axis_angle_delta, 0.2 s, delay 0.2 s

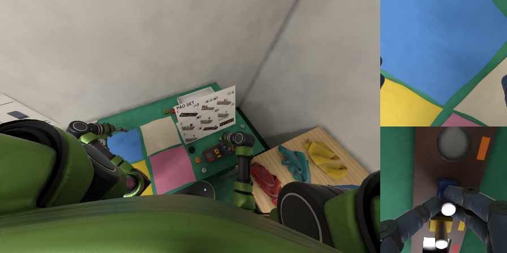R 401 -174 854, -6 -2 -100, -69 -72 5, 3, tips 0 -10 145, 12 10 146, -12 12 147. L 328 500 933, 0 0 -100, 86 -50 0, 126, tips 0 75 145, 12 -74 147, -12 -74 147. Base. Head 8 62. Camera 96 10 1660, 47 6 -88, 14 -99 0

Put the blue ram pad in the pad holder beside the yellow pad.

right position: 0.0 0.0 0.0; gripper: 1.5; thumb: 0.0 -0.7 0.0; index: 0.0 0.7 0.0; middle: 0.0 0.7 0.0
left position: 0.0 0.0 0.0
base: 0.0 0.0 0.0
